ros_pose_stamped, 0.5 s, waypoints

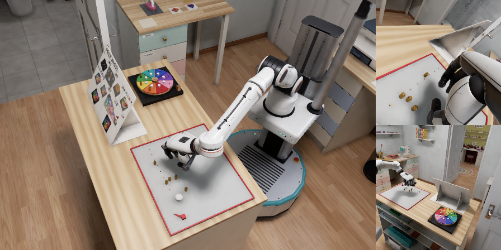R 747 -132 91, 0 -7 -100, -3 -100 7, 16, tips 24 40 154, 24 93 156, 9 61 105, -14 57 94, -31 55 85. Base. Camera 1360 394 1267, -52 -40 -75, -65 75 5
pose: {position: {x: 0.7469, y: -0.1319, z: 0.0914}, orientation: {x: 0.999, y: -0.016, z: -0.002, w: 0.037}}
gripper: {position: 0.0164}
thumb: {thumb_x: 0.0241, thumb_y: 0.0398, thumb_z: 0.1543}
index: {index_x: 0.0242, index_y: 0.0935, index_z: 0.1561}
middle: {middle_x: 0.0091, middle_y: 0.0614, middle_z: 0.1052}
ring: {ring_x: -0.0140, ring_y: 0.0573, ring_z: 0.0936}
little: {little_x: -0.0305, little_y: 0.0551, little_z: 0.0846}
base: {forward: 0.0000, left: 0.0000, turn_left: 0.000}

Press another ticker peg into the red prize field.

pose: {position: {x: 0.7626, y: -0.1088, z: 0.0340}, orientation: {x: 0.999, y: 0.001, z: 0.001, w: 0.034}}
gripper: {position: 0.0168}
thumb: {thumb_x: 0.0244, thumb_y: 0.0397, thumb_z: 0.1541}
index: {index_x: 0.0238, index_y: 0.0932, index_z: 0.1560}
middle: {middle_x: 0.0091, middle_y: 0.0615, middle_z: 0.1055}
ring: {ring_x: -0.0140, ring_y: 0.0573, ring_z: 0.0931}
little: {little_x: -0.0298, little_y: 0.0553, little_z: 0.0840}
